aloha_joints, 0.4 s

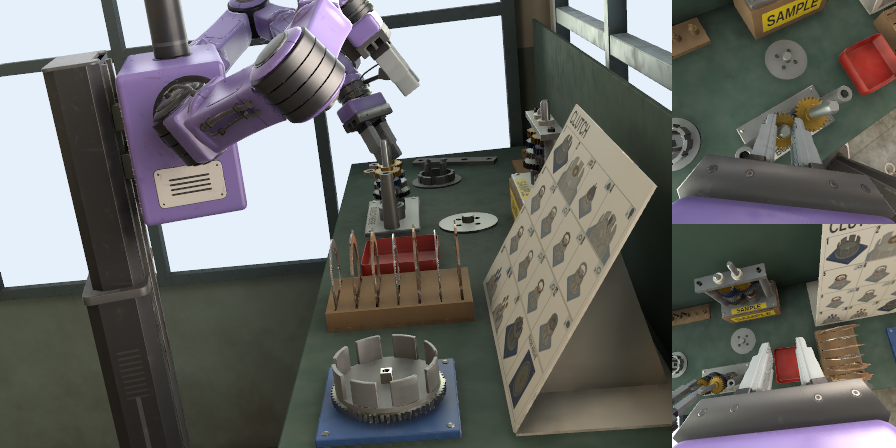R joints 120 63 99 135 46 130 37, 403 -214 1125, 52 -14 -85, -26 -97 0, 34. L joints 128 55 52 135 77 48 10, 423 87 942, 30 -44 -85, -82 -57 0, 23. Torso joints 702. Base. Camera 84 -1526 1341, 13 94 -30, 98 -17 -13
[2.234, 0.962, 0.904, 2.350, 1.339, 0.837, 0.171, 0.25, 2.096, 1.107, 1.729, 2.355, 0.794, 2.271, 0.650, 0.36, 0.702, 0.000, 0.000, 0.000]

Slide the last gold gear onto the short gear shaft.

[2.240, 0.963, 0.908, 2.351, 1.345, 0.844, 0.171, 0.36, 2.096, 1.107, 1.729, 2.355, 0.794, 2.271, 0.650, 0.36, 0.702, 0.000, 0.000, 0.000]
